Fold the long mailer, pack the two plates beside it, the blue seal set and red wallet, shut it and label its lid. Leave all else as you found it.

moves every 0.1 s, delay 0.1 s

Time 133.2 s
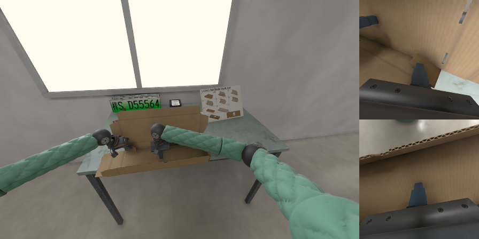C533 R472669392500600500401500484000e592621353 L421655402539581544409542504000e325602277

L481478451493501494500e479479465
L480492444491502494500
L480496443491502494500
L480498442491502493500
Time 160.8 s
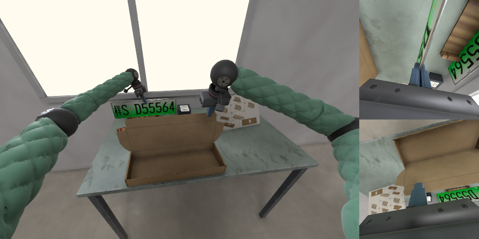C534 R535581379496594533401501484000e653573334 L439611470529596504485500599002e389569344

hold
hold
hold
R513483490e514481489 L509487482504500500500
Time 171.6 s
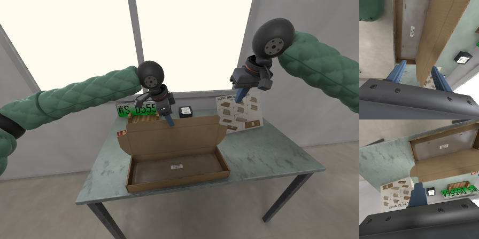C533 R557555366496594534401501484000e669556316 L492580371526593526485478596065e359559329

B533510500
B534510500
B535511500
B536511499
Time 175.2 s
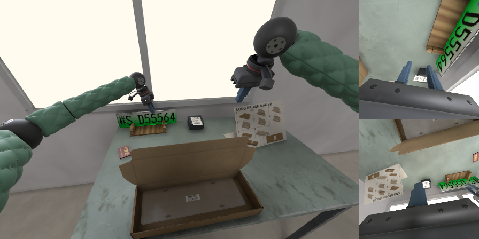C533 R557555365496594534401501484000e669556317 L457608438528595512485492599037e363572332

L475517546498500500500
L476518545498500500500e540502523
L476518545498500500500e545500524
L476517544498500500500e552499526
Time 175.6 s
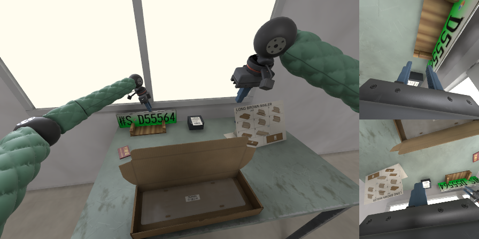C533 R557555365496594534401501484000e669556316 L448616458528596508485497599037e374574338

L478516540498500500500e557498525
R499498498 L481513537499499500500
L485509528499499500500
L492504512
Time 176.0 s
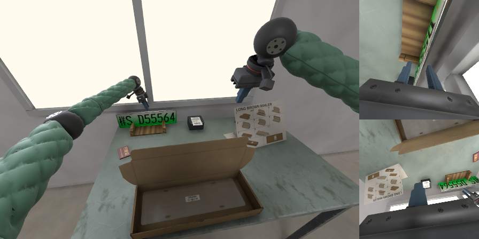C533 R557556364496594534401501484000e669556316 L439624475529596504485500599037e392573346

hold
hold
hold
L501511498501500500496
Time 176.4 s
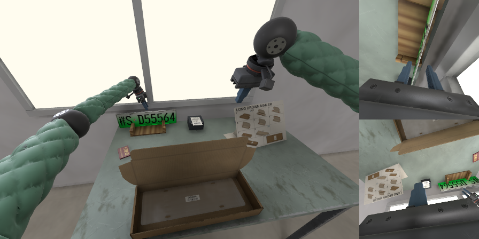C533 R557555364496594534401501484000e669556316 L437624477529596504484501599037e397572348

L502526498501500500492
L501534498
L500531498
L499519497
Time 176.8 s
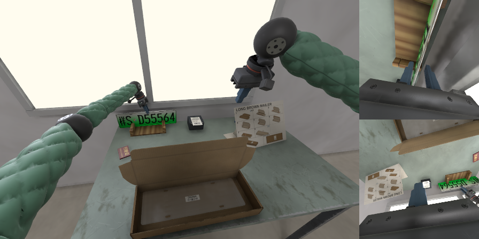C533 R557556365495594534401501484000e669556316 L438635477529596505485500599029e398577348

hold
L498498497
L499498497500500500470
hold
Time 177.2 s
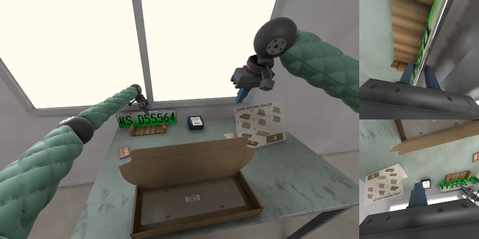C533 R557555364496594534401501484000e669556316 L438638477529596505484500599029e399580348

hold
L499498498
hold
hold
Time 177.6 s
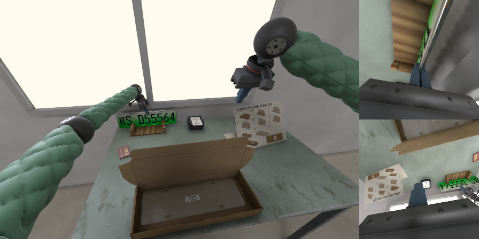C533 R557556364496594534401501484000e669556316 L438639477529596504485500599002e399580348

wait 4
L499497498
hold
hold
L499497497
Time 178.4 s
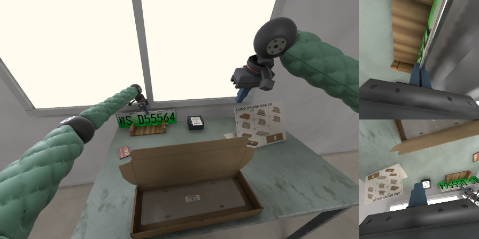C533 R557555364496594534401501484000e669556316 L438639477529596504485500599002e399580348

hold
L499495497
L499482498
L499468498e516482507
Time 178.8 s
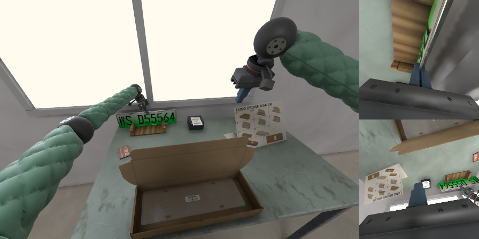C533 R557555364496594534401501484000e669556316 L438638476529596505485500599002e399580348

L499460498
L499460495
L502462482
L504465467
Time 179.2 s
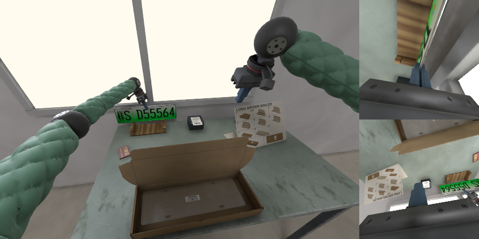C533 R557555364495594534401501484000e669556316 L438625476529596505484500599002e396572348

L503467457e463498485
L504469458e469496485
L503480473
L502491489
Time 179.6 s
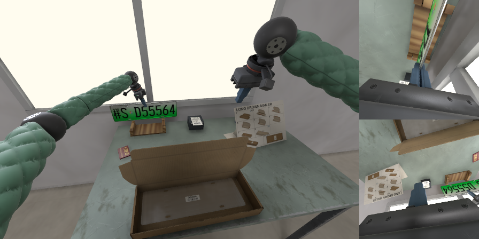C533 R557555364496594534401501484000e670556316 L439612462528596505484499599002e377571340

L501499498
hold
hold
hold
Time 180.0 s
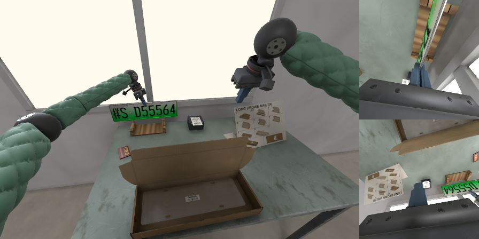C533 R558556365495594534401501484000e670556316 L440610460529596504485500599002e375570339

hold
L498497497
hold
hold
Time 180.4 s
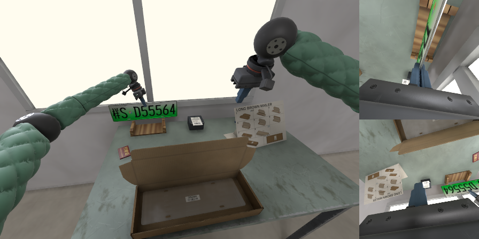C533 R557555364496594534401501484000e670556316 L440610459529596505484500599002e375570339

hold
hold
B497499500
B489497500
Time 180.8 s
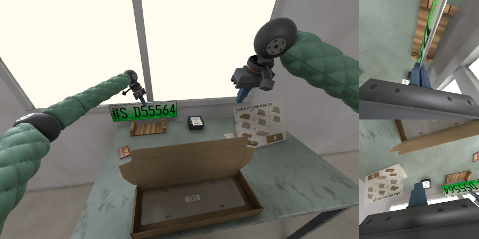C533 R557556365495594534401501484000e670556316 L440610459529596505484500599002e375570339

B476493500
B463489500
B452486500
B444483500
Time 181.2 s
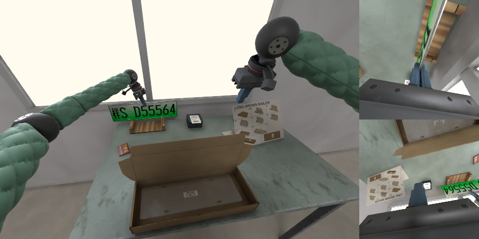C534 R558556363496594533401501484000e671556312 L441611457529596504485500599002e375570335

B439482500
B437481500
B438482500
B443483500
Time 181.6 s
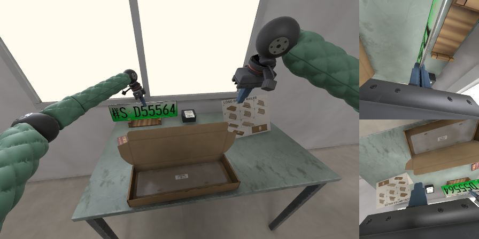C533 R558555364495594534401501484000e670556316 L440609459529596505485499599002e374570339

B449485500
B458487499
B469491499
B483495500
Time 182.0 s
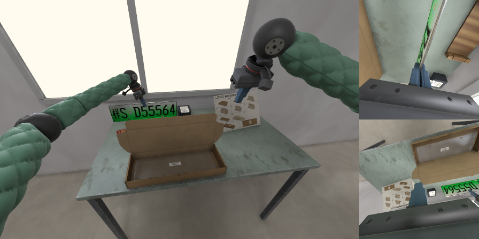C533 R557556365495594534401501484000e669556318 L439610460529596505484500599002e375571340

hold
hold
hold
hold
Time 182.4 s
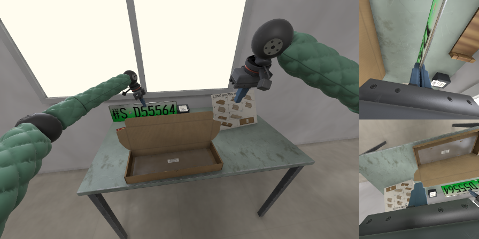C533 R557556366496594534401501484000e668557318 L439611461529596504484500599002e376571340

hold
hold
hold
hold
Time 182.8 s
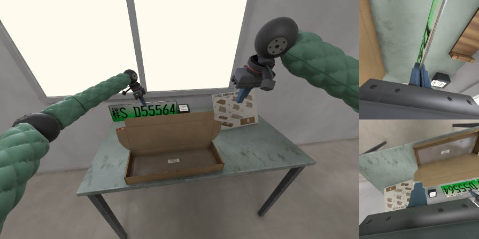C533 R558555364495594534401501484000e670556316 L440610459529596505484500599002e375570339

hold
hold
L507481483502500500500
L515464467504500501500
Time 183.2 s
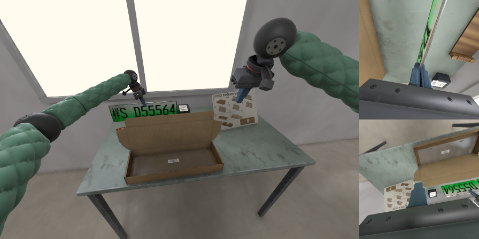C533 R557556365496594534401501484000e670556316 L440611459529596504484500599002e375570339

L518454459505500501500
L519456459504500500500e485488491
L520457461504500500500
L520459462505501500500
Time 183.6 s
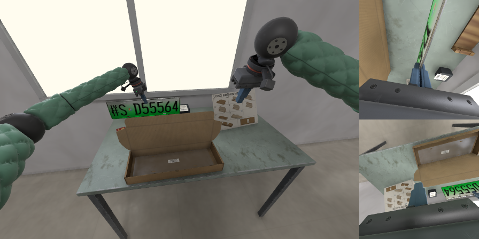C533 R557555364496594534401501484000e670556316 L447596445528596511484494598002e365567333

L520461462505501500500
L521460460505500500500
L521460459504500501500e494484496
R499498497 L521461458505500501500e496484498
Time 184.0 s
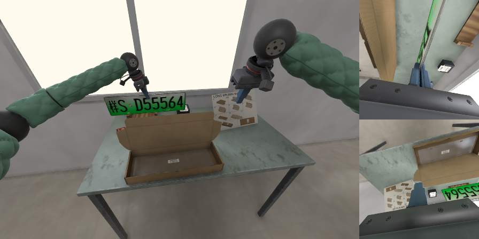C533 R557556365495594534401501484000e670556316 L455581430527595517484487598002e358562329

L522463457505500501500e496486497
L522466456505500500500e498486498
L524470454506501500500
L525474453506501501500
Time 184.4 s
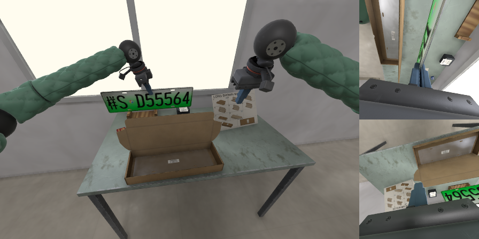C533 R558556365495594534401501484000e670556316 L464566413525594524484479597002e355554327

L526480453507500501500
L527490451507500501500
L527504453507500501500
L527516457507500501500e506505505
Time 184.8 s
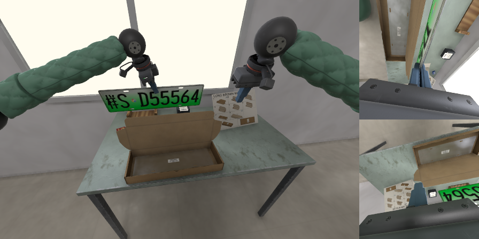C533 R557555365495594534401501484000e669556317 L475558394524591534484470594002e354549326

L525531464507501501500e505513505
L522541472506501501500e506520506
L518549481505500501500e506526507
L515551487505500501500
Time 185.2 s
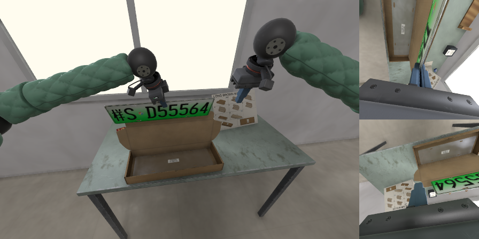C533 R557556365496594534401501484000e669556317 L486571380522588542485460591002e355554327

L512554492504500501500
L511555494504500501500
L510555497503500500500
L509554500
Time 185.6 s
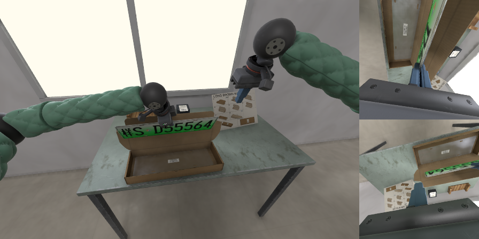C533 R557556365496594534401501484000e669556317 L492594376521585548485455588002e358566329

L508554502e508532501
L506551502e507529500
L503531501
L501512499
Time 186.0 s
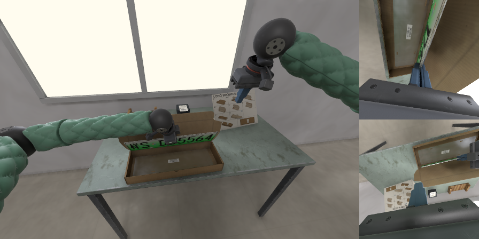C533 R557556365496594534401501484000e669556317 L496617377522585549485454587002e360579329

L499498499
hold
L499497499501500500500
hold
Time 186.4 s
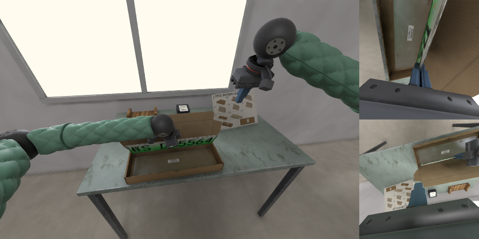C533 R557556365496594534401501484000e669556317 L496620377521585549485454587002e361581329

L498509504502500500500
L496529514504501501500
L495543520505501501500
L495545520505500501500e504524496
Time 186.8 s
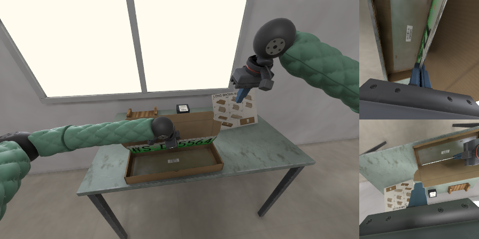C533 R557556365495594534401501484000e669556317 L496625380521583551486451586002e360584328

L496537514504500501500
L498528507
L497517502499500499532
L492508501494499499500
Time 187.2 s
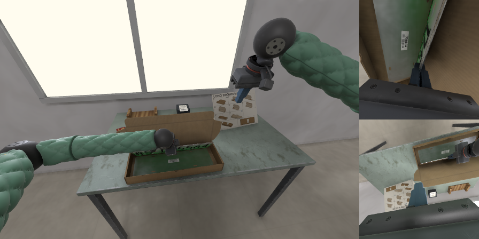C533 R557556365496594534401501484000e669556317 L495642387521581555487447584002e361592326

L491506498489499498540
L495511492485500497540
L500518487485500497527
L501521486487500498500
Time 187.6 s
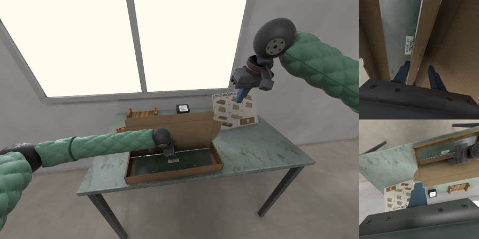C533 R557556365496594534401501484000e669556317 L492646386523587543485459590055e360593325

L502522485490500499500e506509501
L502524485493500499500e504511499
L502523487496500499500e504513498
L501525488497500499500
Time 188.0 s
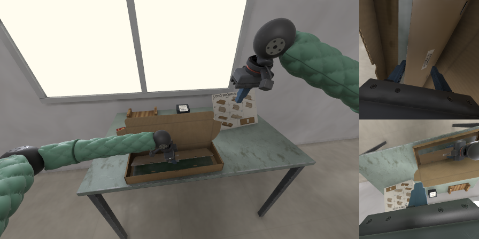C533 R557556365495594534401501484000e669556317 L493656381525592530484474595063e360597324

L500519490498500500500
L500512491499500500500
L500501493
L500494493
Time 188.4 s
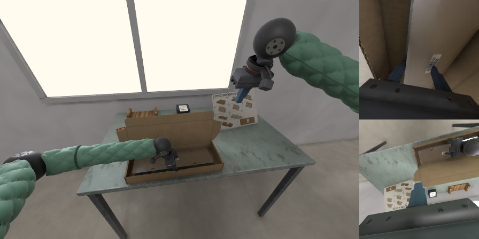C533 R557556365496594534401501484000e669556317 L494665377525593526484477596063e361602322

L498479494
L495463495
L492450496
L491445495e491471504
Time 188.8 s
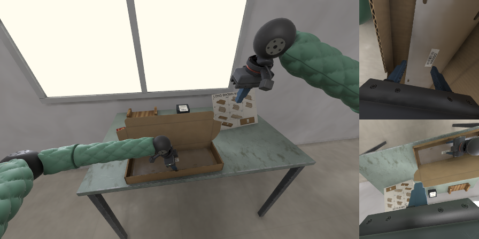C533 R557556365495594534401501484000e669556317 L493657375525593527484477596063e359599322

L492457496e494477503
L496477498e497488502
hold
hold
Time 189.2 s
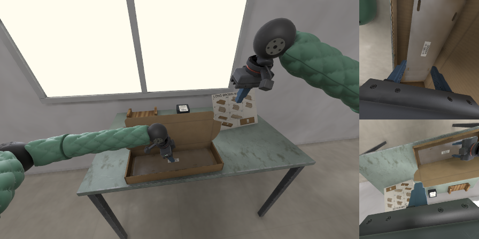C533 R557556365496594534401501484000e669556317 L491641374525593527484477596063e356590323

L499499499
hold
hold
L501499499
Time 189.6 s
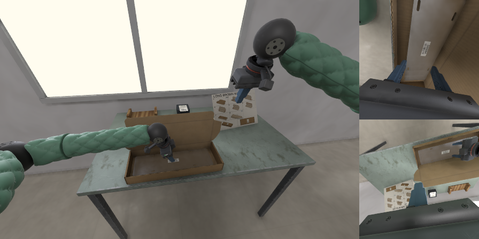C533 R557556365496594534401501484000e669556317 L491641374525593526484477596063e356589323

hold
hold
hold
L493478498500500500507
